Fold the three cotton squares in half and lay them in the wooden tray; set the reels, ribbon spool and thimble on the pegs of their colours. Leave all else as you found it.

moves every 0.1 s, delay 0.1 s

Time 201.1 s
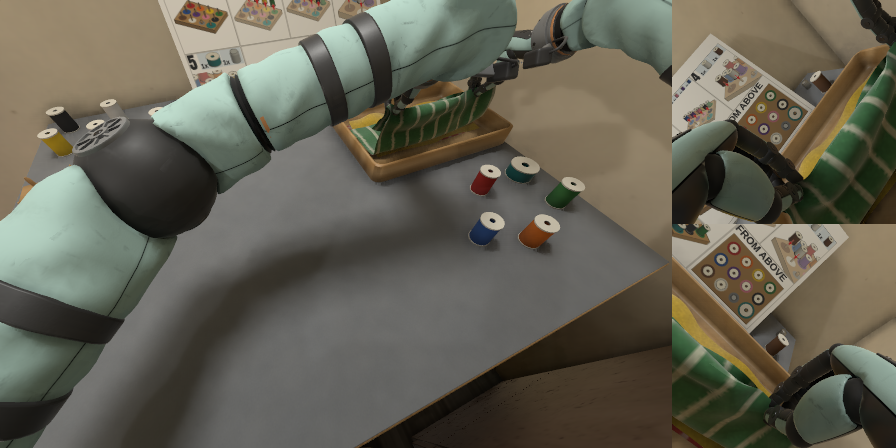C554 R562555366493598520468479592000t514537602i518549606m504548605e603530270 L522554349497598521515521404000t513463602i518453605m503453604e461533284 E500528

R494497510501501500500 L494498511
R494497510501502500500 L493498512501501500500
R494497509 L494498510
R494497508 L494498508501501500500
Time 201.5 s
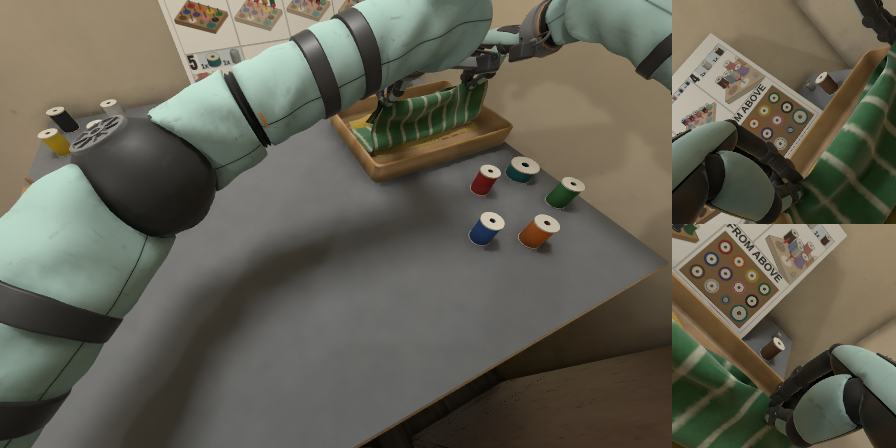C554 R559555372493598521470478593000t514537602i518549606m504548605e597531274 L519554356497597522514522404000t513463602i518453605m503453604e461533284 E500528

R496497506 L495498506
R497497503501501500500 L496499504500501500500
hold
R499498499 L498498499
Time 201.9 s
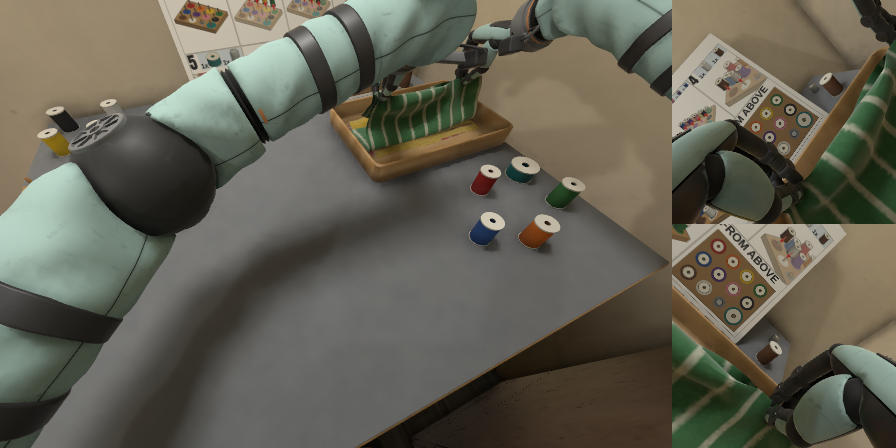C554 R558554375493598521471478593000t514537602i518549606m504548605e594531276 L518554359497597522513523403000t513463602i518453605m503453604e462532283 E500528

hold
hold
hold
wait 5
R500498495 L500499494
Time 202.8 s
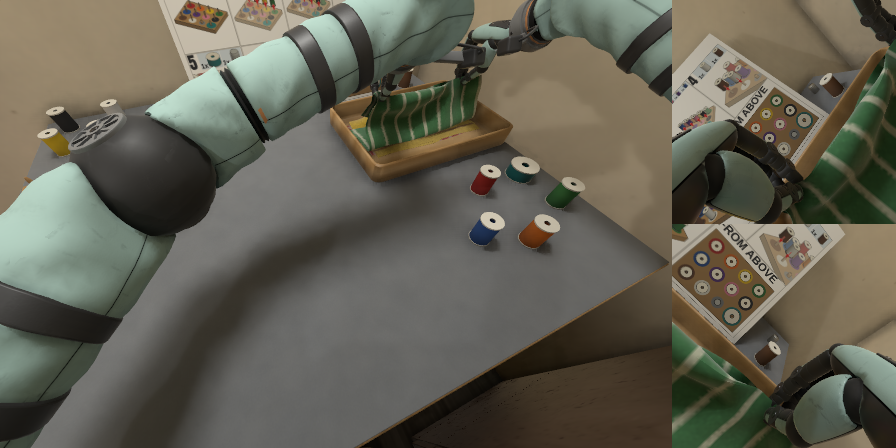C554 R558554375494597521471478593000t514537602i518549606m504548605e594531276 L518554359497597523513523403000t513463602i518453605m503453604e462532283 E500528

R502499491499499500500 L502499489500499500500
R504499487 L504499486
R505499485500499500500 L505499484499499500500
R504501485500499500500 L505499483
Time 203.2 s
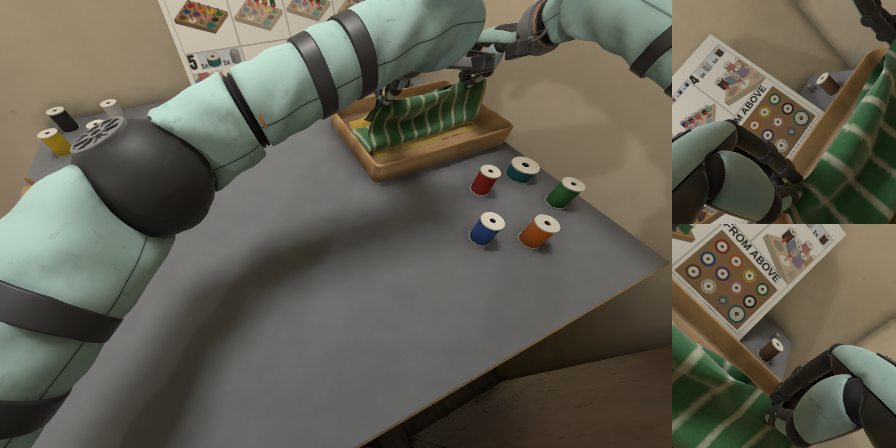C554 R560555370493598521470478593000t514537602i518549606m504548605e599531273 L520555354497597522514522404000t513463602i518453605m503453604e461534284 E500528

R504502486499498500500 L505500484499498500500
R504502487 L504501485
R504503487499499500500 L504501486499499499500e502500500
R504505488 L503502488499499499500
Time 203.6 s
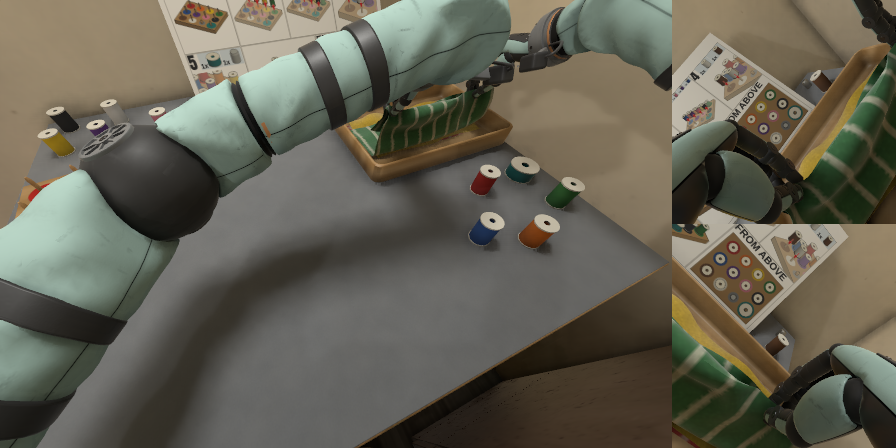C554 R562557365493598520468479592000t514537602i518549606m504548605e604532269 L522555348497598521516521404000t513463602i518453605m503453604e461534284 E500528

R504505489498499500500 L503504488498499500500
R503507489498500499500 L503508489
R503509489498500499500 L503509490498500500500
R502509491 L502509491
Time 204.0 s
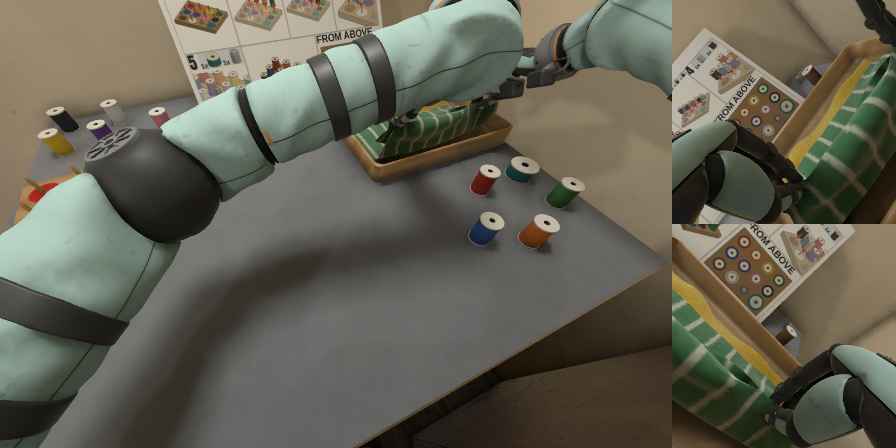C554 R564561360494598518467481593000t514537602i518549606m504548605e608532265 L524559344497598519517519403000t513463602i519453605m503453604e462536284 E500528

R501508493499500500500 L501509493499500500500
R501507495 L500507495499500499500
R501504496499500500500 L500504496
L499501497499500500500
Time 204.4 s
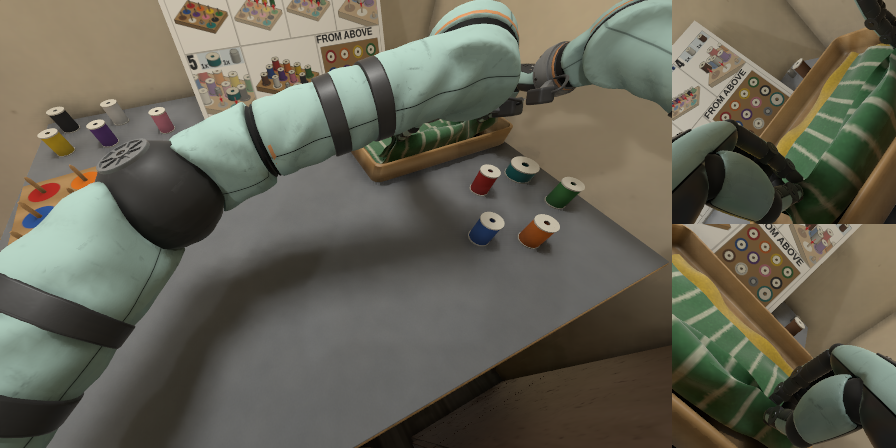C554 R565564359493598517467482593000t514537602i518549606m504548605e609533264 L525563342497598518517518403000t513463602i519453605m503453604e461538284 E500528

R499499498
hold
L499499498
hold
hold
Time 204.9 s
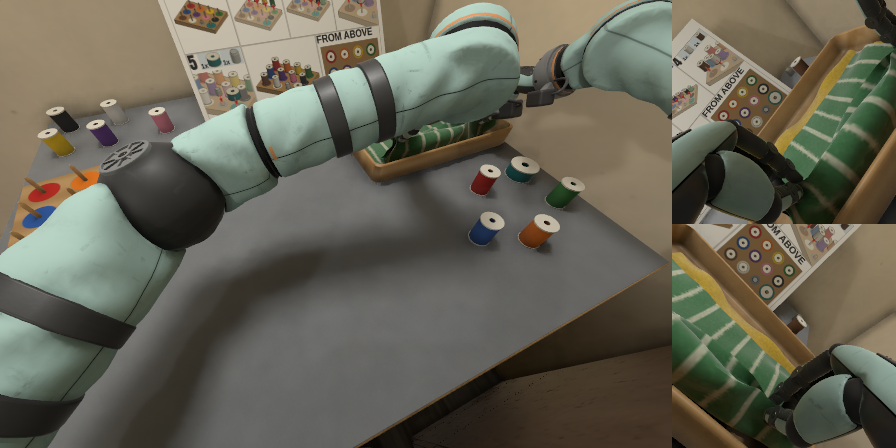C554 R565565358493598516467483593000t514537602i518549606m504548605e610534264 L525563342497599517517517403000t513463602i519453605m503453604e461539284 E500528

R499499499499500499500t504531480 L499500498499500500500
R499501498497500498500 L499502498498500499500
R499502498496500498500 L499504498496500499500
R499503499496500498500 L499505498495500499500
